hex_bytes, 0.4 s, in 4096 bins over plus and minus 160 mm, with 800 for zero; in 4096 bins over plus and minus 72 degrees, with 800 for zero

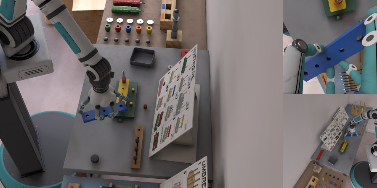R -151 1192 851, 0 100 -1, 30 -1 -95, 41, tips 0 -31 146, 100 -32 140, 16 22 145, -14 23 145, -90 -30 144. Base. Camera 1346, 0 79 62, 100 0 0

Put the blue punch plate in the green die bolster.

9F05BD775807800599D4D8008008008008008008107FE8027F17FE800800800800800800800
